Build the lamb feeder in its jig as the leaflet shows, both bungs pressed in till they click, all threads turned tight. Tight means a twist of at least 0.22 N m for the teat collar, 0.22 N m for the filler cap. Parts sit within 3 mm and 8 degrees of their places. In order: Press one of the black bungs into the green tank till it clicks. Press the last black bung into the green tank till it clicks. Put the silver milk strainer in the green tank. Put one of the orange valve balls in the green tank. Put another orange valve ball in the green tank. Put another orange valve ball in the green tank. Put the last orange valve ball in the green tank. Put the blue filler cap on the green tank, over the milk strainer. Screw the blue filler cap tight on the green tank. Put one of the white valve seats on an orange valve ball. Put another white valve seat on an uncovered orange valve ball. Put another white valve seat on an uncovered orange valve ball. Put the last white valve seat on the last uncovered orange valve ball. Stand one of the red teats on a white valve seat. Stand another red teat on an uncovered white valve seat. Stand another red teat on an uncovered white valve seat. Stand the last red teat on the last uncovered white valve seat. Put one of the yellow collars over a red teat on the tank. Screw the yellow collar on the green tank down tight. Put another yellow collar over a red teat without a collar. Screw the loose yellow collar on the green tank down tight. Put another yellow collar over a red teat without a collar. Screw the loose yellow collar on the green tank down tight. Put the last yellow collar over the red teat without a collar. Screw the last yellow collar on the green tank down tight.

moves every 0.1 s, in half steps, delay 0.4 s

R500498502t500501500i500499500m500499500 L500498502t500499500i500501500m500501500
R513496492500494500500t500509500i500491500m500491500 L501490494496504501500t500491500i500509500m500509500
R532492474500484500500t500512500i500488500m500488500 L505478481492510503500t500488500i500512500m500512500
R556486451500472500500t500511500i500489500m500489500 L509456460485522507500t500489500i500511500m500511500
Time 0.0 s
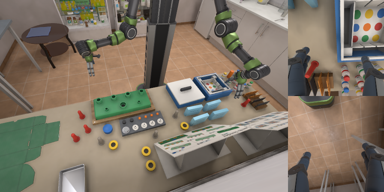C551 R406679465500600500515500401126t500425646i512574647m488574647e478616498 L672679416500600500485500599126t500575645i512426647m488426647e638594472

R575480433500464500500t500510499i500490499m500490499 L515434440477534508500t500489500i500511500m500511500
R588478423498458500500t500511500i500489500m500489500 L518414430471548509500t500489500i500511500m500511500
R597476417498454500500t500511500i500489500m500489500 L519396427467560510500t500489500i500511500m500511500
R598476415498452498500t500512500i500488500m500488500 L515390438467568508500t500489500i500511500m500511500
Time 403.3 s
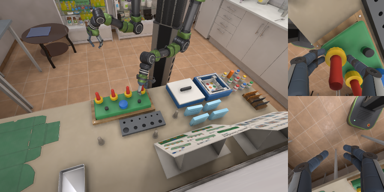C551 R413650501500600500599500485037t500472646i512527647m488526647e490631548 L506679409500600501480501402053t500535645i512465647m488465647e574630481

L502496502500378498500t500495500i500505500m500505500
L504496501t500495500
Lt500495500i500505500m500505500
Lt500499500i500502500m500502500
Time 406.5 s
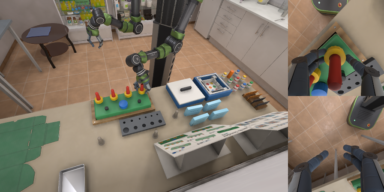C551 R412650501500600500599500485037t500472646i512527647m488526647e490631548 L506679409500600499587500450047t500531646i512468647m488467647e559625471

L502498502498640500500
L502498502498642500500
L502498502498644502500
L502498502498644502500
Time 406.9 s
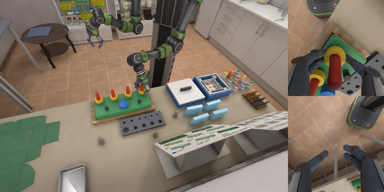C551 R412650500500600500599500485037t500472646i512527647m488526647e490631548 L506679408500600501562501421044t500529644i512469646m488468646e565627476

L502498502498618502500
L502498502496574503500
hold
L504498501498512502500
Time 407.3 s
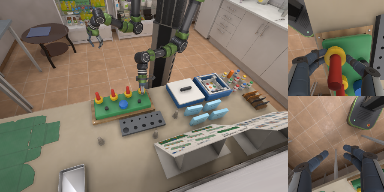C551 R412650501500600500599500485037t500472646i512527647m488526647e490631548 L505679409500600501486502401043t500530645i512470646m488469646e574630482

Lt500484496i500512497m500513497
hold
hold
L504498501502502500500t500488497i500509498m500509498
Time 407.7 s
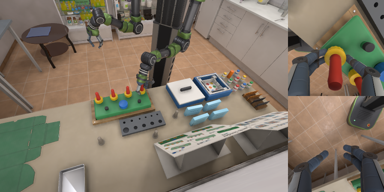C551 R412650501500600500599500485037t500472646i512527647m488526647e490631548 L505679409500600500446500416043t500530645i512470646m488469646e577630483

L504498501502504500500t500496499i500503499m500503499
Lt500501500i500499500m500499500
L504498501500494500500t500502500i500498500m500498500
L504498501500454500500t500503500i500497500m500497500
L504498501502410500500
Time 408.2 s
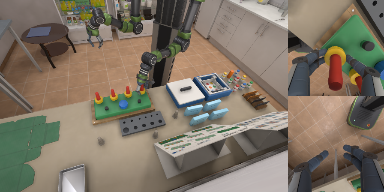C551 R412650501500600500599500485037t500472646i512527647m488526647e490631548 L505679409500600500445500417044t500530645i512470646m488469646e577630483

L502500502500376500500
L502498500498360500500t500501500
L500498500498354500500
L500496500498352500500i500499500
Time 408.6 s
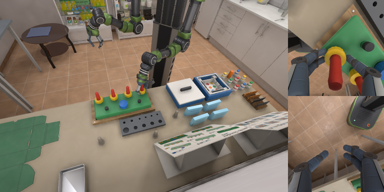C551 R413650501500600500599500485037t500472646i512527647m488526647e490631548 L506679409500600500455500411050t500534645i512467646m488466646e576630483

L502496500500352498500t500501500
L502496502500362498500t500496500i500504500m500504500
L504498501499402496500
Li500505500m500504500
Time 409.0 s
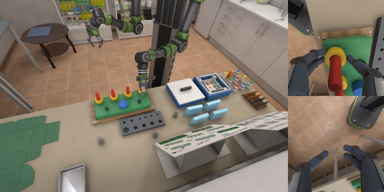C551 R412650501500600500599500485037t500472646i512527647m488526647e490631548 L506679409499600501530501405052t500535645i512466646m488465646e568628478

L504498501502482498500t500500501i500501500m500501500
L502498502502504500500t500495499i500505499m500505499
L502500500502546502500t500488497i500510498m500510498
L502500500502590502500t500484495i500514497m500514497
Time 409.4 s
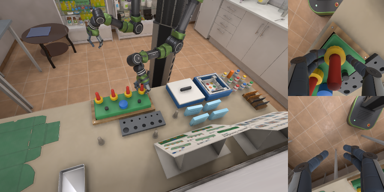C551 R412650501500600500599500485037t500472646i512527647m488526647e490631548 L506679409499600499585500447048t500532645i512467646m488467646e560625471

L502500500500622500500t500486496
L502500502500638500500t500484496i500515497m500515497
L502498502498642500500t500485496
L502500502498644500500
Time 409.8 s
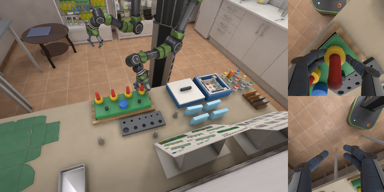C551 R412650501500600500599500485037t500472646i512527647m488526647e490631548 L506679409500600500580500440044t500529644i512468646m488468646e562626473

L502500502498642500500
L502498502498636502500t500488497i500510498m500510498
L502498502498600502500t500496499i500503499m500503499
L504498501498558502500t500501500i500499500m500499500
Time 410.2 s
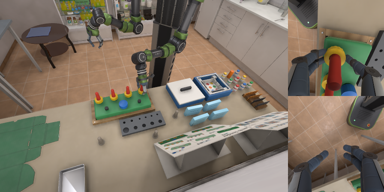C551 R412650501500600500599500485037t500472646i512527647m488526647e490631548 L505679408500600501516501401043t500529644i512469646m488469646e571629480

L504498501498524502500t500501500i500497500m500497500
L504498501500500502500t500502500i500497500m500497500
L504500501502456502500
L502500502502410500500t500501500
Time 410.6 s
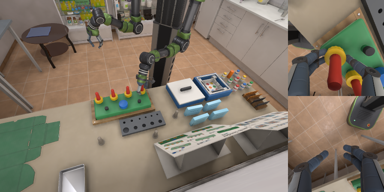C551 R412650501500600500599500485037t500472646i512527647m488526647e490631548 L505679408500600500449501414045t500531644i512469646m488469646e577630483

L502500502500376500500
L500498502498360500500
L502498500498354500500
L500496500498352498500
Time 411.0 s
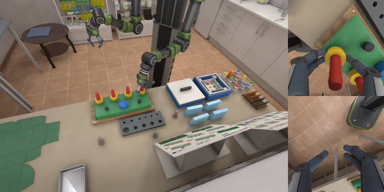C551 R413650501500600500599500485037t500472646i512527647m488526647e490631548 L506679408500600501455501411050t500533644i512466646m488466646e576630483

L502496500500352498500t500501500
L502496502500362498500t500497501i500504500m500504500
L502498502500402498500t500496501i500505500
Lm500504501
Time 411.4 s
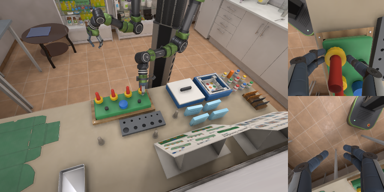C551 R412650501500600500599500485037t500472646i512527647m488526647e490631548 L506679409499600501530501405051t500534645i512466646m488465646e568628478

Lt500499500i500501500m500501500
L502498502502504500500t500493498i500506499m500506499
L502500500502546500500t500486496i500511498m500511498
L502500500502590500500t500485495i500513497m500513497
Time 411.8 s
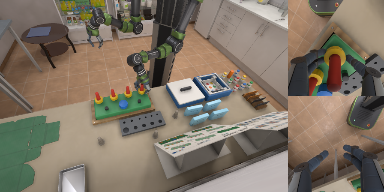C551 R412650501500600500599500485037t500472646i512527647m488526647e490631548 L506679409499600499585500447047t500531645i512468646m488467646e560625471

L502500500500624500500t500484495i500515497m500515497
L502498502498638500500
L502498502498642500500t500484496
L502498502498642500500
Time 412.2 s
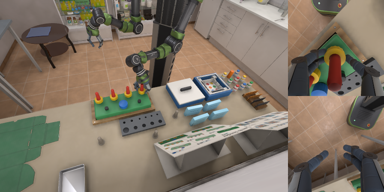C551 R412650501500600500599500485037t500472646i512527647m488526647e490631548 L506679409500600500580500440044t500529645i512468646m488468646e561626473

L502498502498642500500
L502498502498636502500
L502498502496598503500
hold
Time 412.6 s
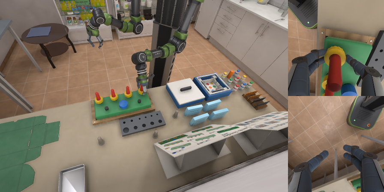C551 R412650501500600500599500485037t500472646i512527647m488526647e490631548 L505679408500600501516501401044t500530645i512469646m488469646e571629480

L504498501498520502500
hold
Lt500484496i500512497m500512497
hold
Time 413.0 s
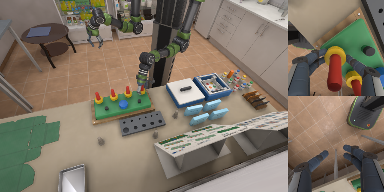C551 R412650501500600500599500485037t500472646i512527647m488526647e490631548 L505679409501600500450500414044t500530645i512470646m488469646e577630483

Lt500492498i500506499m500506499
L504498501500504500500t500501500i500501500m500501500
Lt500502500i500499500m500499500
Lt500502500i500497500m500497500
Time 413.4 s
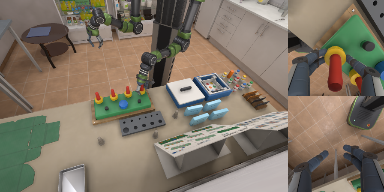C551 R412650501500600500599500485037t500472646i512527647m488526647e490631548 L505679409500600500446500416044t500530645i512470646m488469646e577630483

L504500501502478502500t500502500i500497500m500497500
L504500501502434502500
L502500502502394500500
L500498502500368500500i500499500
L500496500498358498500
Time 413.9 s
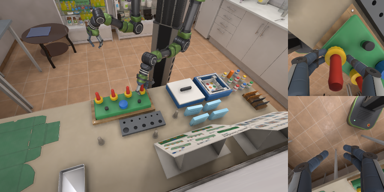C551 R412650501500600500599500485037t500472646i512527647m488526647e490631548 L506679408500600500446500416050t500533645i512467647m488466646e577630483

L502498500498354498500t500501500
L502498500498354498500
L502498500498354498500
L502496502500376498500t500496500i500505500m500505500
